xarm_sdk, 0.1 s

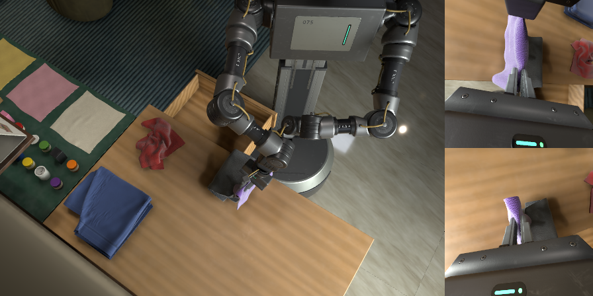R 560 -251 962, 17 -42 -89, -57 -78 26, 9. L 444 -184 958, 33 -51 -80, -61 -76 23, 8. Base. Camera 1170 -260 2482, -45 -5 -89, -6 100 -3
right.set_servo_cartesian([559.8, -251.2, 962.4, 163.9, -21.9, -29.9])
right.set_gripper_position(69)
left.set_servo_cartesian([443.6, -184.1, 958.4, 164.0, -33.9, -29.7])
left.set_gripper_position(64)
base.move(0.0, 0.0, 0.0)

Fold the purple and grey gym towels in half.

right.set_servo_cartesian([556.5, -257.2, 965.5, 162.0, -22.1, -29.9])
right.set_gripper_position(34)
left.set_servo_cartesian([439.2, -191.9, 960.5, 162.3, -33.9, -30.0])
left.set_gripper_position(40)
